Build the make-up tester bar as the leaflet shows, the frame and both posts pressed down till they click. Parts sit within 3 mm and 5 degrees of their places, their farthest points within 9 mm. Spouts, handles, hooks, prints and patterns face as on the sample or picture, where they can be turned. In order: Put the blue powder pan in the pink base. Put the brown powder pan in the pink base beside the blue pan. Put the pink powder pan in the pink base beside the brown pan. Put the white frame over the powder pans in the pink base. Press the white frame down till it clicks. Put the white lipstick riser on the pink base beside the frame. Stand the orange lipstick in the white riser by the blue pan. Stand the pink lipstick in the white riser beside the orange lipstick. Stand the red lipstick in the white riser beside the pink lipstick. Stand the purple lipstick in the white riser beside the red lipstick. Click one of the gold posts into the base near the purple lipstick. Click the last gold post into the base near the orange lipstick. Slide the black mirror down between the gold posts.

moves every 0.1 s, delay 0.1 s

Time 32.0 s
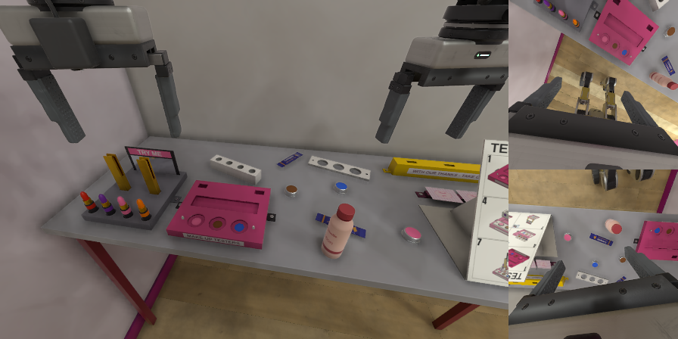C537 R562539320500600500401500489110e606488263 L458532309500600500599500512110e400495270

hold
R500497500 L500497500
R500490500e500491500 L500490500e500491500
R500482500e500482500 L500482500e500482500
R500477500e500478500 L500477500e500478500
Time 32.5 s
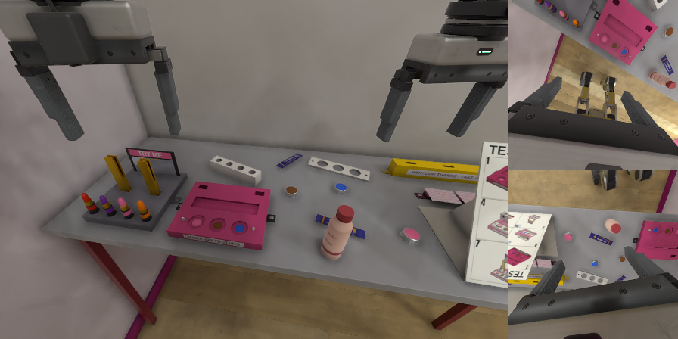C537 R562539320500600500401500489110e606488263 L458532309500600500599500512110e400495270

R500477500e499478500 L500477500e501478500
R500479500e500479500 L500479500e500479500
R500485500e501481501 L500485500e498482500
R500494500 Le498490500
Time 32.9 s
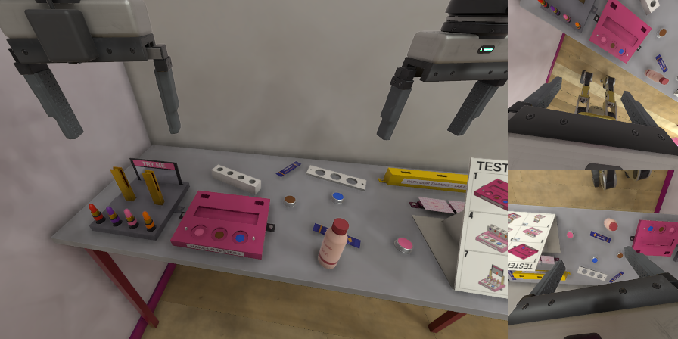C537 R562539321500600500401500488110e606488263 L458532309500600500599500512110e400495270

hold
hold
L500499500
hold
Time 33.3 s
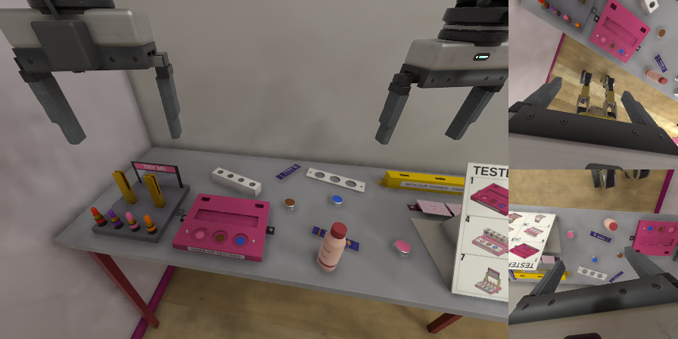C537 R562540320500600500401500489110e606488263 L458533309500600500599500512110e400496270

B500500501
B502500509
B504500524
R499500501 L499500500 B507500540
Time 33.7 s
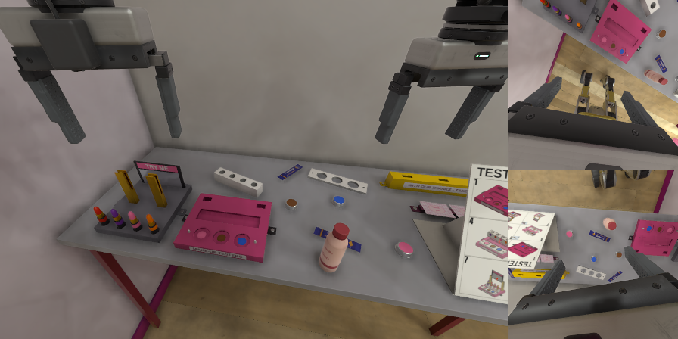C537 R562540321500600500401500489110e605488263 L458533309500600500599500512110e400496270

L498500500 B510501553
B512501562
R499500501 B512501566
R499500500 B512500565
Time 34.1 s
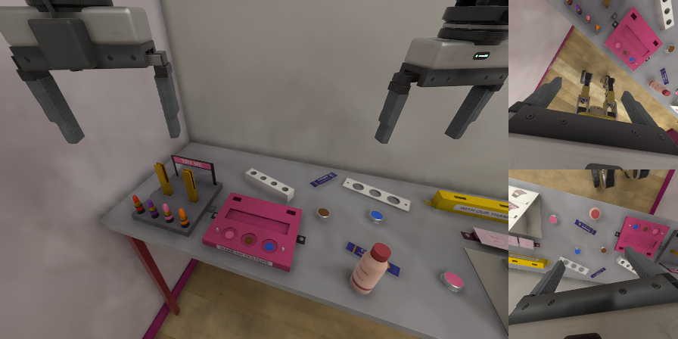C537 R562540321500600500401500489110e606488263 L458533309500600500599500512110e400496270

B511500560
B509500551
B506501537
B503501520
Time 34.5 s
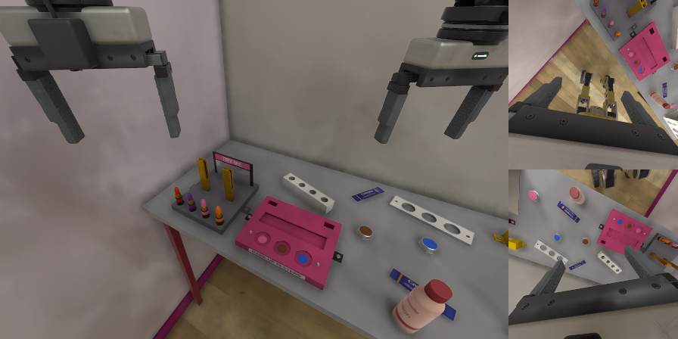C537 R562540321500600500401500489110e606488263 L458533308500600500599500512110e400496270

R501500499
R502500499 L502500500
hold
hold
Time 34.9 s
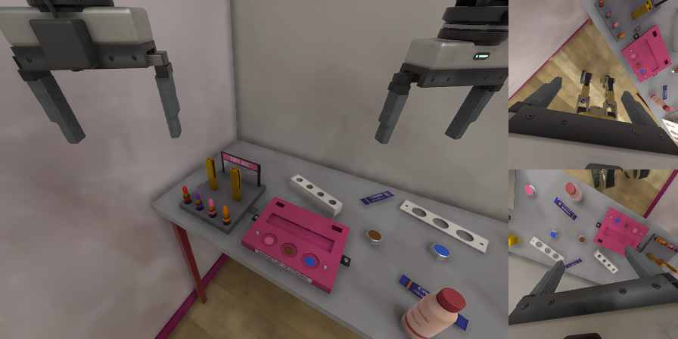C537 R562540320500600500401500489110e606488263 L458533309500600500599500512110e400496270

hold
hold
R503500500500501500500
R507500501501503500500
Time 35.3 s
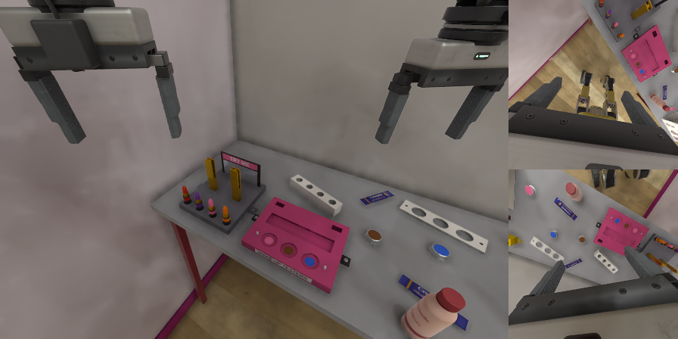C537 R563540320500600500401500489110e606489263 L458533309500600500599500512110e400496270

R512499502502505500500
R517499502502507500500e504500491
R522499502502509499500e505499488
R526499502503511499500e507502486
